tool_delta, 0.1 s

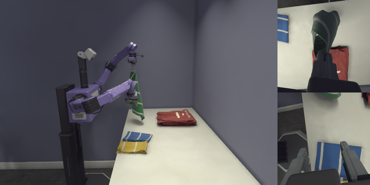R -65 386 1373, 1 82 57, 100 0 -3, 59. L -54 153 1674, 0 100 0, 31 0 95, 2. Base. Camera 1456, -1 21 98, 100 3 0

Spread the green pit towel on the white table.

R500500499500500500500 L499497500500500506499 B500500500
